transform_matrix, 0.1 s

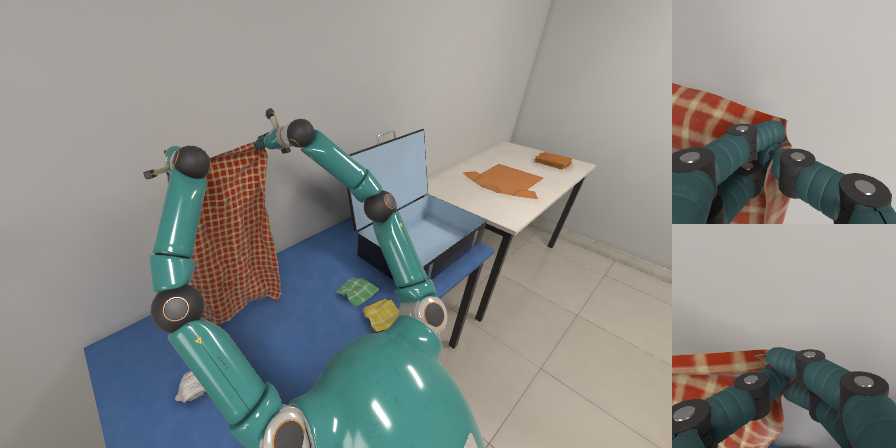R 689 -133 659, 94 -1 -34, 5 -98 17, 0, tips 0 -5 144, 12 -3 145, -12 6 148. L 687 150 660, 94 -1 -34, 34 0 94, 0, tips 0 -7 140, 12 -8 148, -12 -4 148. Base. Camera -222 329 1011, 64 -53 -56, -65 -76 -1
right matrix: 0.340 0.054 0.939 0.689 0.179 -0.984 -0.009 -0.133 0.923 0.171 -0.345 0.659; gripper: 0.000; thumb: 0.000 -0.005 0.144; index: 0.012 -0.003 0.145; middle: -0.012 0.006 0.148
left matrix: 0.009 0.341 0.940 0.687 1.000 -0.002 -0.009 0.150 -0.001 0.940 -0.341 0.660; gripper: 0.000; thumb: 0.000 -0.007 0.140; index: 0.012 -0.008 0.148; middle: -0.012 -0.004 0.148
base: 0.000 0.000 0.000

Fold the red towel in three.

right matrix: 0.341 0.054 0.939 0.689 0.182 -0.983 -0.009 -0.133 0.922 0.174 -0.345 0.659; thumb: 0.000 0.024 0.124; index: 0.012 -0.024 0.131; middle: -0.012 -0.023 0.131
left matrix: 0.006 0.342 0.940 0.687 1.000 -0.003 -0.005 0.150 0.001 0.940 -0.342 0.659; thumb: 0.000 -0.029 0.123; index: 0.012 0.021 0.131; middle: -0.012 0.024 0.130
